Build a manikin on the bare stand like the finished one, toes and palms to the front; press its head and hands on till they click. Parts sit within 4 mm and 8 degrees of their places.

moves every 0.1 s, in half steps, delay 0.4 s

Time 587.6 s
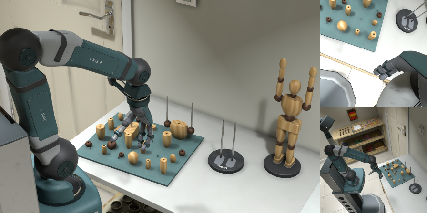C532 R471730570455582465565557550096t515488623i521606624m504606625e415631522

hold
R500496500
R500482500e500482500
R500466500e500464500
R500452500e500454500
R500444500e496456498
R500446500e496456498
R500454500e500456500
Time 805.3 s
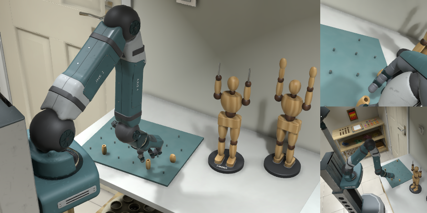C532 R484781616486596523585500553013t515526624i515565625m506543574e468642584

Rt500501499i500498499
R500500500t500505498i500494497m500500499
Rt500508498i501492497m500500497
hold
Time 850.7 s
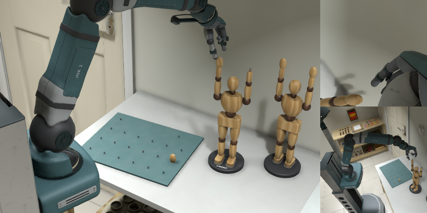C532 R540686631524596487548500588032t515514624i515579625m506543574e453615554

R498530498495486490500t500501499i500496499m500500499
R500546500t500507498i501491498m500500498
R500536500t500501500i500499500m500500501
R500514500500500500500t500504500i500497500m500500499
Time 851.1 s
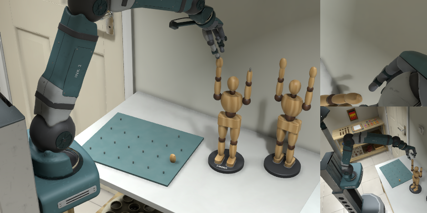C532 R540686631534593486538500593017t515524624i515569625m506543574e451615553

Rt500498501i500502501m500500501
R500500500t500505499i500495499m500500499
Rt500499501i500503501m500500501
hold
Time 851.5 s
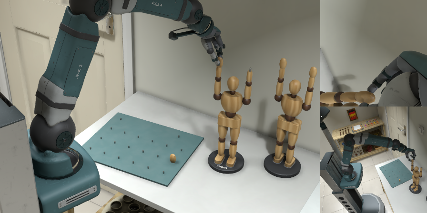C532 R540693631537592486534500594011t515527623i516564625m506543573e452615554

Rt500502501i500497501
Rt500505500
Rt500506500i500493500
Rt500505500i501493500
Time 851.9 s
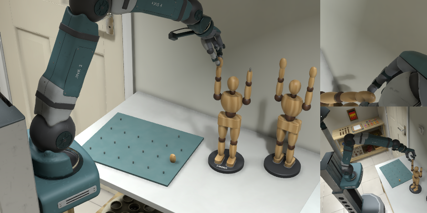C532 R540693631537592486534500594010t515529624i516564625m506543573e452615554

Rt500502500i500496499
Rt501505498i501493497m500500498
Rm500500497
Rt501509498i501492498m500500497
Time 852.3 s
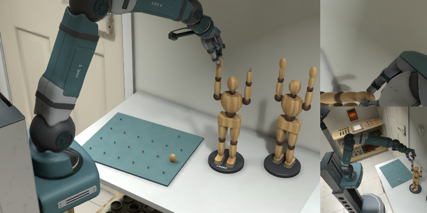C532 R540693631537592486534500594005t515532625i516560626m506543574e452615554

Rm500500497
hold
Rm500500497
hold
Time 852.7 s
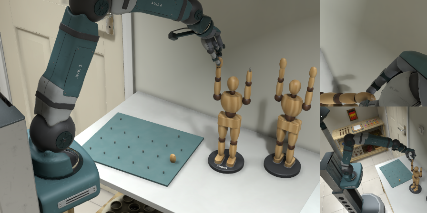C532 R540693631538592486534500594004t515532624i516558625m506543572e452615554

hold
R500498500m500501498
R500496500
R500494500
R500494500
hold
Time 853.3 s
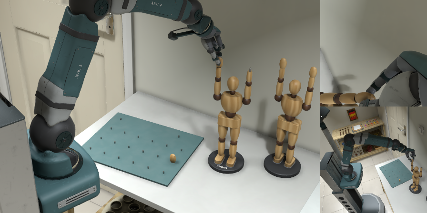C532 R540693631538592486534500594004t515533625i516558626m506544568e452615554

R500502500
hold
hold
hold
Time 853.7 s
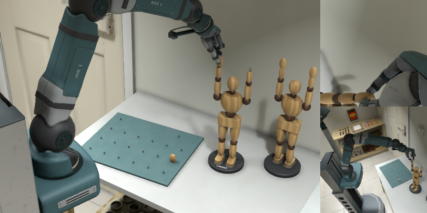C532 R540692631538592486534500594004t515533625i516558626m506545566e452615554

R500502500t500504499i500496499
R500504500t500501500i500499500
R500502500t500498500i500502500
R500498498t500496500i499504500
R500498498502506504500t500490499i499511499m500500502
